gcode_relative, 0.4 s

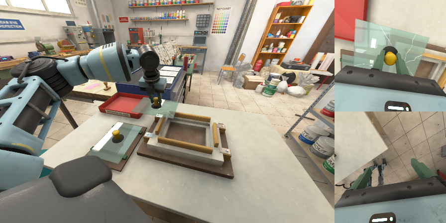R 429 -349 197, 0 0 -100, 0 -100 0, 110. L 554 370 145, 21 7 -97, 34 -94 1, 30. Base. Camera 193 50 426, 66 46 -59, 57 -82 0

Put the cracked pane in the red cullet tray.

T2 G91 G1 X7.3 Y92.2 Z-1.5 A0.0 B-0.3 C0.6 S0.0
